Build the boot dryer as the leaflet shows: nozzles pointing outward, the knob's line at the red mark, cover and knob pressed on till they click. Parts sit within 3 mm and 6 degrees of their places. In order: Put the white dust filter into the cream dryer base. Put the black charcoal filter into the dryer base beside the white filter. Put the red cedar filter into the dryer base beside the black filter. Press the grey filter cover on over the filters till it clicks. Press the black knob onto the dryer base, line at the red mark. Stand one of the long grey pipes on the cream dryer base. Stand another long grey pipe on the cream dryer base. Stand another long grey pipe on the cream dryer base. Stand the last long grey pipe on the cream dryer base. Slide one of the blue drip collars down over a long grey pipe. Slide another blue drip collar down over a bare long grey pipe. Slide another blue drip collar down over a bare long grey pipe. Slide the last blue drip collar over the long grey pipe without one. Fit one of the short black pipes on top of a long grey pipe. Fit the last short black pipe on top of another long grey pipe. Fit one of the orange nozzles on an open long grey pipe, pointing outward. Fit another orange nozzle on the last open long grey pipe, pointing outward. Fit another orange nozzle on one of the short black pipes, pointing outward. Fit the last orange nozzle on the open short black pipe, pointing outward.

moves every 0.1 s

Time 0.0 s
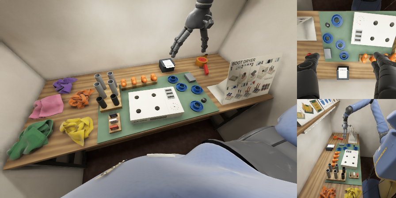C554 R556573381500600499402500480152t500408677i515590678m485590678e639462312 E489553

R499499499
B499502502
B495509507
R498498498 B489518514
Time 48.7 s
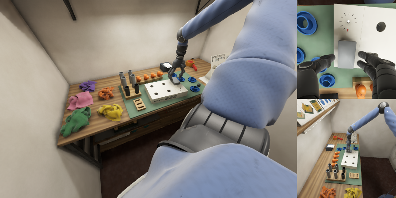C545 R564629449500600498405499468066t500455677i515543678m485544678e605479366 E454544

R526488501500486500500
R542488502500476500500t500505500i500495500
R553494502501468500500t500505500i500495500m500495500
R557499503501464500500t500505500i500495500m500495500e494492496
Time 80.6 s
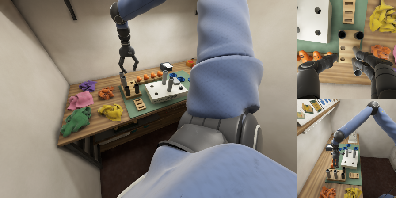C545 R463600433501600500408501461053t500462676i515537678m485537678e555474384 E454544

R454517493500499501500e470528523
R468522495e478527520
R483523497
R495514498
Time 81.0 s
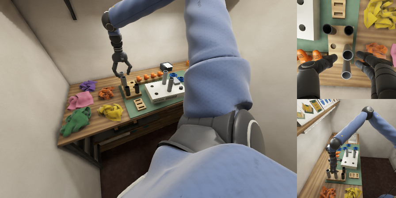C545 R449610431501600500408501460053t500462676i515537678m485537678e544483390 E454544

R499503497
hold
hold
R500508499500499501500t500504500i500495499m500496500
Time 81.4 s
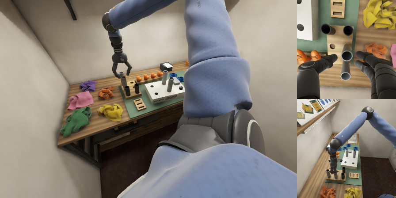C545 R448611431500600500408500460053t500462676i515537678m485537678e544483391 E454544

R500517499
R501520499t500504500i500495500m500495500
R500514499t500504500i500496500m500496500
R500507498t500504500i500496500m500496500
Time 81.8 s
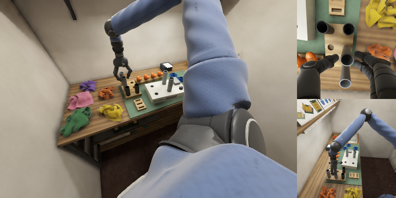C545 R449619431500600500409500459042t500467676i515532678m485531678e544487393 E454544

Rt500504500i500495500m500496500
Rt500504500i500495500m500496500
R500498499t500504500i500496500m500496500
Rt500504500i500495500m500496500
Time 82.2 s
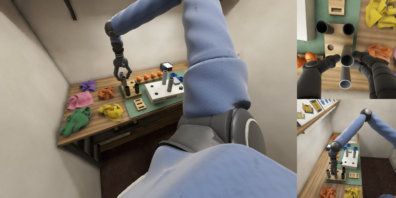C545 R449619431500600500409500459034t500471676i515527678m485528678e544487393 E454544

Rt500501500i500495500m500496500
Rt500502500i500498500m500498500
Rt500510497i500494498m500493498
R500497499t500518494i500489496m500489496
R500486499t500520492i500487495m500486495
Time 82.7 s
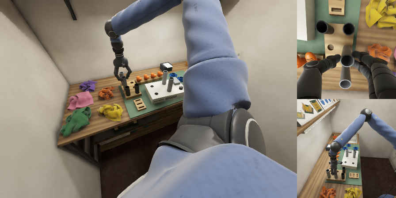C545 R449619431500600500409500459030t500473676i515525678m485526678e544487393 E454544

R500472498t500519493i500485495m500485495
R502459497
R506451496500501500500
R515451493
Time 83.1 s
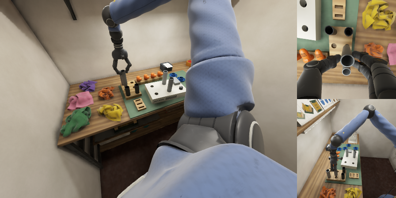C545 R450604430499600500408499460028t500474676i515524678m485525678e547480388 E454544

R524456490500502499500
R535465487500502499500e535492489
R542474485
R547484483500502499500
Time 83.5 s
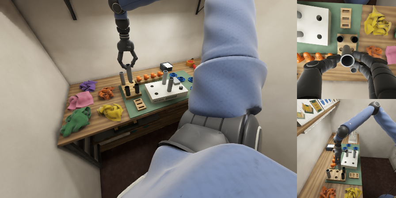C545 R466588425499600501408499462028t500474676i515524678m485525678e563475383 E454544

R549491482
R550497482499502499500
R550499482499502499500
R550501481
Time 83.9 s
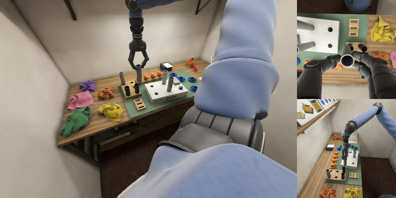C545 R486587418499600501406499465028t500474676i515524678m485525678e585479378 E454544

R550502481500502499500e549525493
R549505481e549530493
R548509482499502499500e546534493
R544516484e541537495
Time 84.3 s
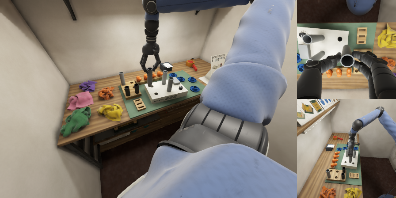C545 R506590411498600500406498467028t500474676i515524678m485525678e607491374 E454544

R538522486500501498500e535536496
R526526489500501498500e521521496
R513527493e508504496
R505518496e501497497
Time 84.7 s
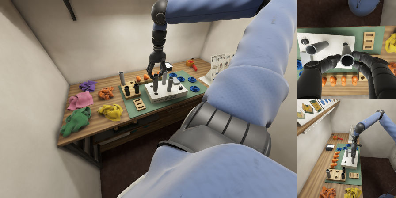C545 R515600408499600500405499468028t500474676i515524678m485525678e617500372 E454544

hold
hold
hold
R503500497e505504499
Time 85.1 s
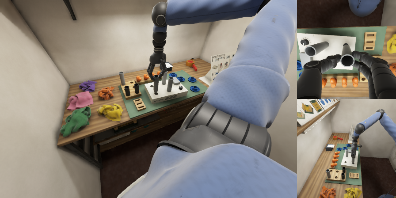C545 R516602408500600500405500468028t500474676i515524678m485525678e617499372 E454544

R505502496500500501500e508504496
R505503495500500502500e510502493
R504503496e509499493
R503503497501500501500e504496494
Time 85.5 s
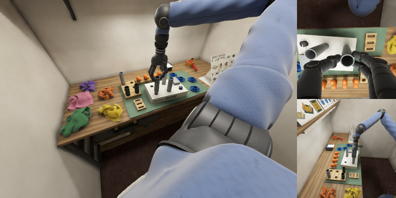C545 R518604407498600500405498468028t500474676i515524678m485525678e620499369 E454544

R501503498e502494495
R500504499e498493497
R499505499e497494499
R500503499e499498499
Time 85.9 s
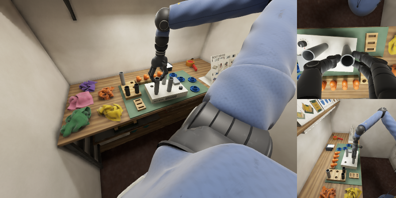C545 R518607407498600501405498468028t500474676i515524678m485525678e619495368 E454544

hold
R500498498
hold
hold
hold
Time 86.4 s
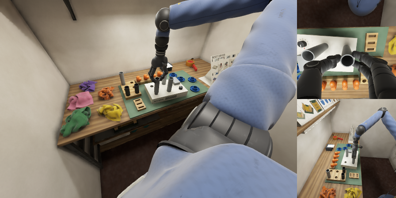C545 R518607407497600501405498468028t500474676i515524678m485525678e619494367 E454544

hold
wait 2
R499505498e496494500
R499511498e492488499
R499512498e494493500
